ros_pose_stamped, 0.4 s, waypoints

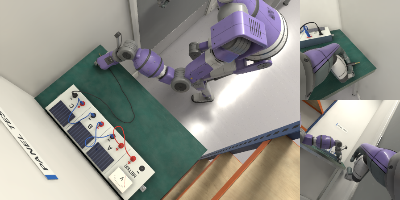R 381 -125 52, 55 61 -57, 38 42 82, 11, tips 18 29 106, 18 66 108, 6 44 74, -10 40 66. L 670 150 -3, 30 -42 -86, -81 -59 0, 1, tips 18 -34 106, 18 -57 108, 7 -43 66, -10 -41 58. Base. Camera 408 705 1123, 1 -29 -96, -100 -2 -1
right_pose: {position: {x: 0.3813, y: -0.1255, z: 0.0524}, orientation: {x: 0.319, y: 0.827, z: 0.432, w: 0.167}}
right_gripper: {position: 0.0110}
right_thumb: {thumb_x: 0.0178, thumb_y: 0.0287, thumb_z: 0.1064}
right_index: {index_x: 0.0176, index_y: 0.0658, index_z: 0.1080}
right_middle: {middle_x: 0.0063, middle_y: 0.0437, middle_z: 0.0740}
right_ring: {ring_x: -0.0101, ring_y: 0.0404, ring_z: 0.0661}
left_pose: {position: {x: 0.6700, y: 0.1495, z: -0.0031}, orientation: {x: 0.858, y: -0.438, z: 0.239, w: 0.120}}
left_gripper: {position: 0.0009}
left_thumb: {thumb_x: 0.0180, thumb_y: -0.0343, thumb_z: 0.1059}
left_index: {index_x: 0.0184, index_y: -0.0570, index_z: 0.1080}
left_middle: {middle_x: 0.0068, middle_y: -0.0435, middle_z: 0.0656}
left_ring: {ring_x: -0.0100, ring_y: -0.0411, ring_z: 0.0584}
base: {forward: 0.0000, left: 0.0000, turn_left: 0.000}

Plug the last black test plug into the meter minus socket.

right_pose: {position: {x: 0.3814, y: -0.1255, z: 0.0524}, orientation: {x: 0.318, y: 0.827, z: 0.433, w: 0.167}}
right_gripper: {position: 0.0118}
right_thumb: {thumb_x: 0.0186, thumb_y: 0.0283, thumb_z: 0.1072}
right_index: {index_x: 0.0174, index_y: 0.0657, index_z: 0.1077}
right_middle: {middle_x: 0.0061, middle_y: 0.0438, middle_z: 0.0743}
right_ring: {ring_x: -0.0101, ring_y: 0.0404, ring_z: 0.0662}
left_pose: {position: {x: 0.6698, y: 0.1495, z: 0.0032}, orientation: {x: 0.857, y: -0.441, z: 0.235, w: 0.123}}
left_gripper: {position: 0.0000}
left_thumb: {thumb_x: 0.0189, thumb_y: -0.0453, thumb_z: 0.0999}
left_index: {index_x: 0.0205, index_y: -0.0458, index_z: 0.1009}
left_middle: {middle_x: 0.0068, middle_y: -0.0446, middle_z: 0.0645}
left_ring: {ring_x: -0.0100, ring_y: -0.0423, ring_z: 0.0573}
base: {forward: 0.0002, left: 0.0003, turn_left: 0.000}
